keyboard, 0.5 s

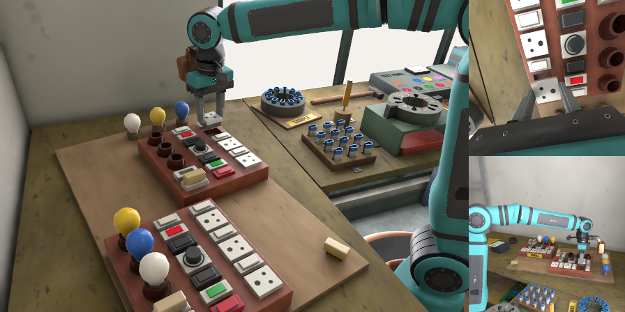R -50 462 871, 0 100 0, -82 0 -58, 47. Base. Camera 568, 2 56 83, 100 -3 0

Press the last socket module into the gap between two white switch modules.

> d1 f11 w1 x11
